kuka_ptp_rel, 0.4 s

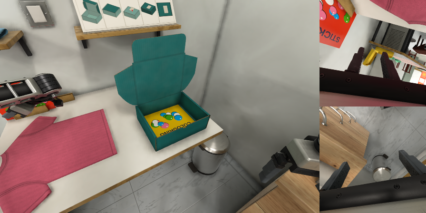R joints 67 71 -64 134 -92 98 -118, 312 -255 928, 0 0 -100, 0 100 0, 110. L joints 70 75 -83 90 -148 108 -50, 374 625 933, -21 85 -49, -92 -34 -20, 38. Torso joints 380. Base. Head 12 40. Camera 122 18 1263, 75 16 -64, 21 -98 0

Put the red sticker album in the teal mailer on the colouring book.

R: PTP_REL {A1 0.00, A2 0.04, A3 0.02, A4 0.08, A5 0.02, A6 -0.01, A7 0.04}
L: PTP_REL {A1 0.00, A2 0.07, A3 0.01, A4 0.09, A5 0.01, A6 0.01, A7 0.02}
SET_base({forward 58.2, left 0.0, turn_left 0.00})
